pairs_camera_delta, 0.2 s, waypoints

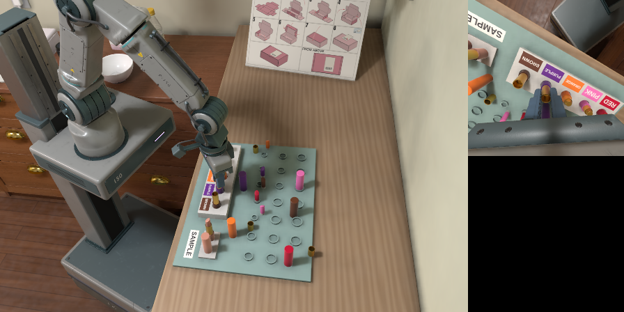R -40 63 1102, 6 69 72, -40 -64 65, 14. Camera 912, -6 -69 -72

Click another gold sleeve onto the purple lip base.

position x=+0 y=+0 z=+0 grip=+18
